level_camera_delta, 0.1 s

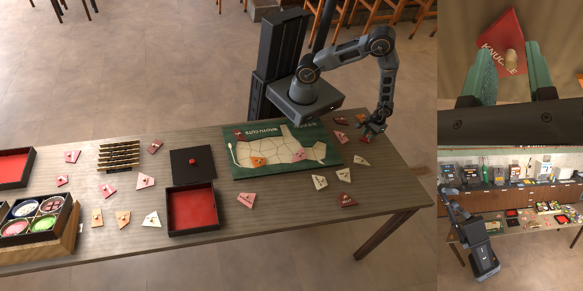R 779 1123 1003, 0 100 0, -42 0 91, 32. Base. Camera 1148, 0 77 64, 100 0 0

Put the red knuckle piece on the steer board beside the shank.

R500513500500500500491 B500500500
